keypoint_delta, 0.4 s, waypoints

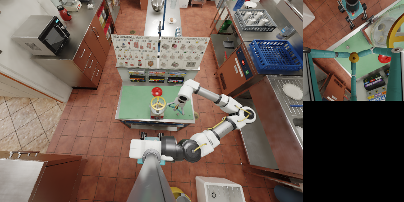R 213 853 300, 2 100 1, -41 -1 91, 24, tips 0 -17 166, 17 10 167, -15 9 167. Base. Camera 2026, -1 92 40, 100 1 0

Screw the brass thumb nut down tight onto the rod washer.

R374422535503499518493500473t500505497i492496496m508496496 B500500500
